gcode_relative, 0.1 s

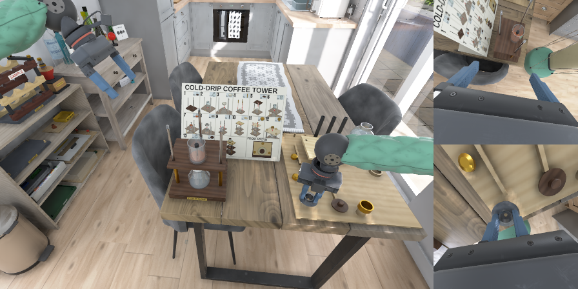R 529 -350 62, 0 0 -100, -47 -88 -1, 29. L 737 202 380, -10 -52 -85, -98 19 0, 110. Base. Camera 145 -10 649, 75 -7 -66, -9 -100 0

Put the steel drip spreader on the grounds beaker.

T1 G91 G1 X2.7 Y18.8 Z14.2 A0.0 B0.0 C0.0 S23.0
